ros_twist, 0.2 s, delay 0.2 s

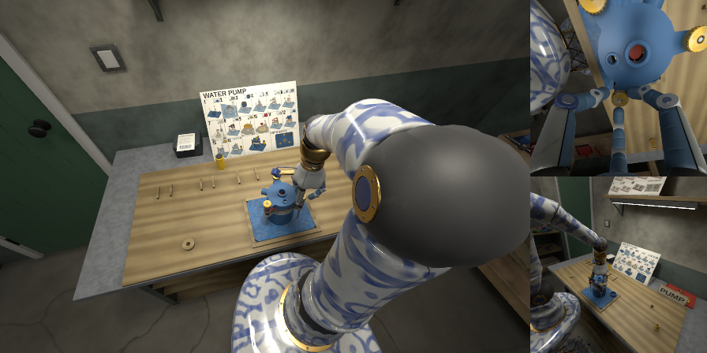R 341 -79 167, 2 0 -100, 72 -69 1, 31, tips 0 -23 146, 21 12 147, -20 12 146. Base. Camera 14 131 704, 62 -17 -77, -26 -97 0

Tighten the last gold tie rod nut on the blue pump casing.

twist: {linear: {x: 0.000, y: 0.000, z: 0.000}, angular: {x: 0.00, y: 0.00, z: 0.00}}
gripper: {position: 0.021}
thumb: {thumb_x: 0.000, thumb_y: 0.010, thumb_z: 0.000}
index: {index_x: 0.008, index_y: 0.006, index_z: 0.001}
middle: {middle_x: 0.008, middle_y: -0.004, middle_z: 0.000}
cmd_vel: {linear: {x: 0.000, y: 0.000}, angular: {z: 0.00}}
